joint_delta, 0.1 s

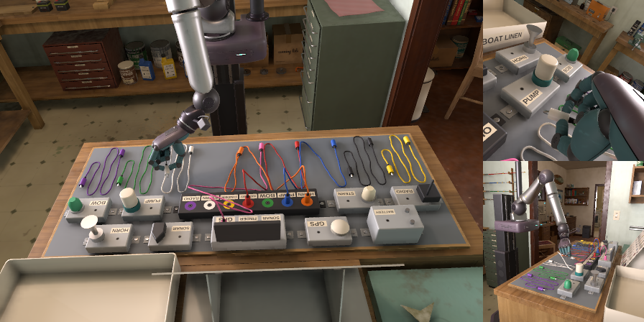R joints 11 55 11 108 66 -52 -4, 563 -140 986, 33 -14 -93, 27 -93 24, 2, tips 18 35 106, 18 60 108, 6 44 63, -10 42 56, -22 41 51. Torso joints 864. Base. Camera 1314 123 1708, -73 -4 -68, 0 100 -6

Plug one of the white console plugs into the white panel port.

R414490484457553457250498t501512494i502488493m500500500r500500500l500500500 B500500500
